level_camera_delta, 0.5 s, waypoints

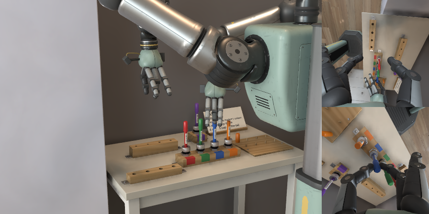R 198 493 1591, 0 100 -10, -19 -10 -98, 9, tips 0 -12 142, 23 88 141, 0 16 146, -23 82 144. L -41 349 1450, 1 100 -5, -41 5 91, 59, tips 0 39 144, 23 -103 129, 0 -38 147, -23 -102 129. Base. Camera 647, 0 27 96, 100 2 0

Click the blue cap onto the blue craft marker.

R501491499500500500491t500527484i500502499m500455470r500500500 L501499499500500500501t500500500i500500500m500499500r500501500
